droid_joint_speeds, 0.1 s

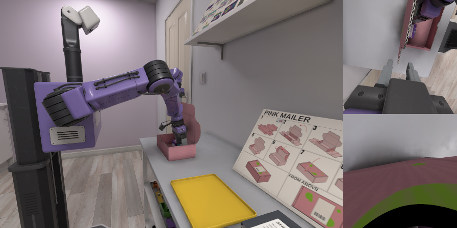R joints 112 12 55 90 -60 -67 89, 543 -24 41, 21 0 -98, 0 -100 0, 74. L joints 115 33 74 74 -28 -109 -16, 583 167 231, 0 -14 -99, -100 0 0, 35. Torso joints 645. Base. Camera 212 -817 362, 32 93 -16, 95 -32 0

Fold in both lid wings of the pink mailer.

[0.22, 0.04, 0.06, 0.05, 0.26, -0.16, -0.04, 0.21, -0.01, -0.01, 0.00, -0.01, 0.00, 0.00, -0.01, 0.62, 0.000, 0.000, 0.000, 0.00]
